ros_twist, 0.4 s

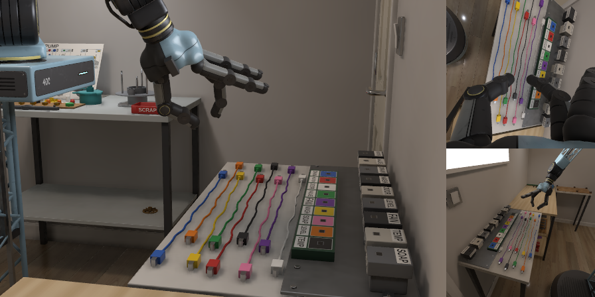R 571 -207 215, 35 41 -84, 89 13 43, 24, tips 0 -25 176, 30 123 158, 0 22 178, -30 123 158. Base. Camera 799 -1277 394, -17 96 -22, 98 17 0

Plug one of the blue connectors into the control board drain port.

twist: {linear: {x: 0.076, y: 0.145, z: -0.056}, angular: {x: 0.57, y: 0.34, z: -0.93}}
gripper: {position: 0.024}
thumb: {thumb_x: 0.000, thumb_y: 0.000, thumb_z: 0.000}
index: {index_x: 0.000, index_y: 0.000, index_z: 0.000}
middle: {middle_x: 0.000, middle_y: 0.000, middle_z: 0.000}
ring: {ring_x: 0.000, ring_y: 0.000, ring_z: 0.000}
cmd_vel: {linear: {x: 0.000, y: 0.000}, angular: {z: 0.000}}
